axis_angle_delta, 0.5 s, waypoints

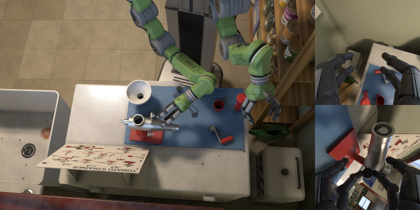R 500 31 130, 71 -60 -38, 54 11 84, 82, tips 18 -49 147, 18 49 147, -18 17 150, -18 -17 150. L 452 414 339, 56 32 -77, 50 -87 0, 62, tips 19 39 146, 18 -39 146, -18 -39 146, -18 39 146. Base. Camera 851 258 1424, -29 -20 -94, -31 95 -10

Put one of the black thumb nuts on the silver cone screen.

right position: 0.0 -0.3 0.0; gripper: 8.2; thumb: 0.0 0.0 0.0; index: 0.0 0.0 0.0; middle: 0.0 -1.2 -0.4; ring: 0.0 1.3 -0.4
left position: 0.0 -0.1 0.0; rotation: -0.23 -0.11 -0.97 0.3; gripper: 6.2; thumb: 0.0 0.0 0.0; index: 0.0 0.0 0.0; middle: 0.0 0.0 0.0; ring: 0.0 0.1 0.0
base: 0.0 0.0 0.0
